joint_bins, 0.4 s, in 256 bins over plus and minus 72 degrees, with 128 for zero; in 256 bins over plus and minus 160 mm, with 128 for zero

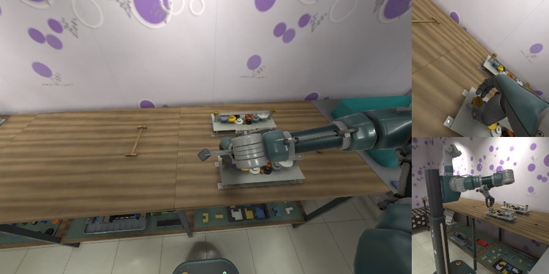R joints 104 51 -119 137 43 -71 96, 439 -104 110, 0 0 -100, 100 3 0, 32, tips 15 23 124, 24 70 126, 6 71 125, -10 40 66, -21 39 60. Torso joints 667. Base. Camera 132 -10 587, 67 -5 -74, -7 -100 0

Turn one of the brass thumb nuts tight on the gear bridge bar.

129 130 127 128 127 133 122 85 128 128 128 128 128 128 128 128 128 128 128 128 128 128 128 129 128 128 128
